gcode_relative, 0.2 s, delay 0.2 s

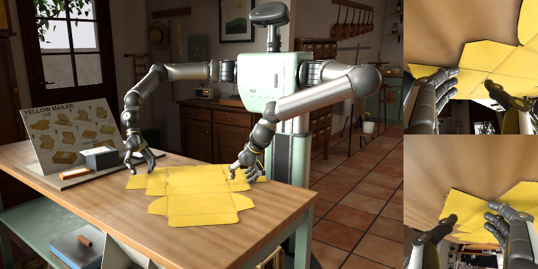R 623 -278 33, 19 48 -85, -97 22 -10, 50, tips 0 -35 145, 23 40 147, 0 33 147, -23 33 147. L 427 83 32, -16 -50 -85, 87 -48 12, 50, tips 0 35 145, 23 -30 146, 0 -33 146, -23 -33 146. Base. Camera 1420 765 510, -72 -64 -25, -66 75 -3

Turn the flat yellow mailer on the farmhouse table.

T1 G91 G1 X31.1 Y15.6 Z-0.1 A-0.1 B-1.0 C-1.5 S49.5
T1 M100 (index) 0.0 -2.2 -0.4
T2 G91 G1 X-12.9 Y-16.4 Z-1.3 A0.1 B0.7 C-0.7 S50.1
T2 M100 (index) 0.0 -1.4 -0.1
